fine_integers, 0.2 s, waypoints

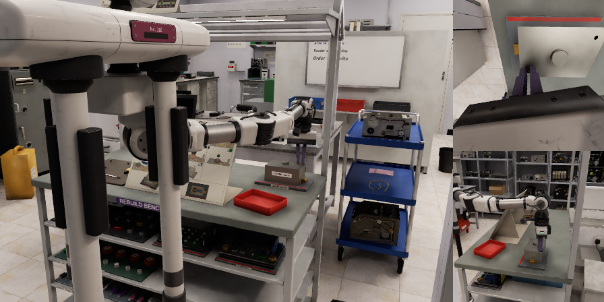R 878 -281 95, -1 -1 -100, -21 98 -1, 8. Base. Camera -589 -604 514, 89 39 -25, 41 -91 1
87814,-28087,9465,3294,-31171,126,786,0,0,0

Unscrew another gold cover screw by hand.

87827,-28088,9527,5001,-30953,137,37,-6,12,-1
